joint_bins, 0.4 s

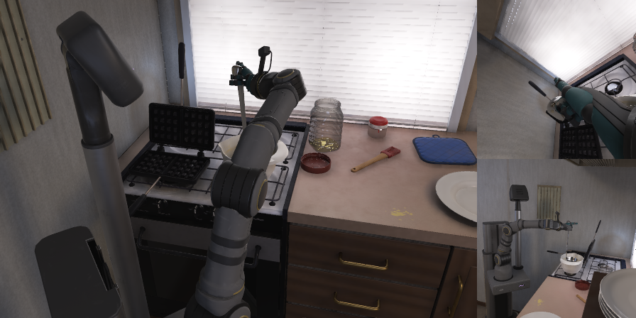R joints -19 13 20 70 67 67 33, 313 428 328, -73 68 -1, 63 67 -39, 0, tips 54 81 66, 19 36 48, 4 39 46. Torso joints 425. Camera -168 -510 730, 42 74 -52, 86 -50 -3

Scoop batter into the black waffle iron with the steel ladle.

132 124 129 154 142 124 108 0 128 128 128 128 128 128 128 128 128 128
